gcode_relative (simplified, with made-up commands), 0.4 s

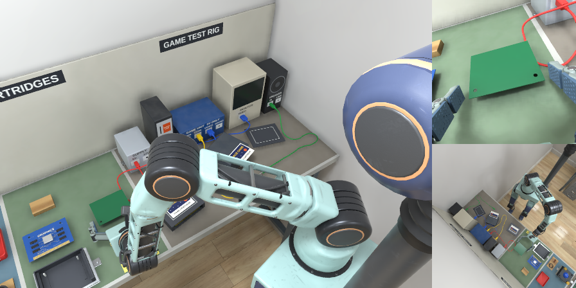R 561 260 30, 84 -19 -50, -22 -98 1, 128. Base. Camera -37 451 965, 46 -50 -73, -71 -70 3

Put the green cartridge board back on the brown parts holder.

G91 G1 X1.5 Y-0.4 Z-2.5 A0.0 B0.0 C0.0 S106.5
